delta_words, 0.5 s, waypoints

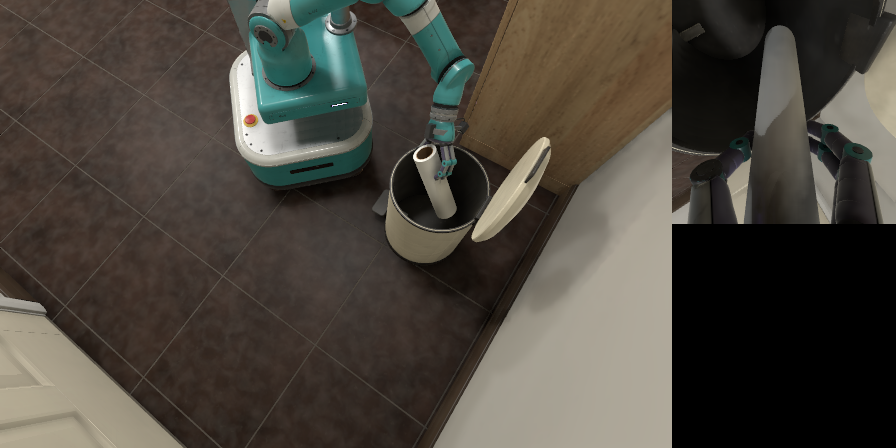R 162 842 430, -14 72 -68, 61 -47 -63, 45, tips 0 -33 122, 10 27 123, -10 25 122. Camera 1230, -8 94 34, 100 8 0

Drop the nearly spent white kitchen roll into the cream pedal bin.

R right 0 tipaway 0 open 7t500496500i500504500m500504500
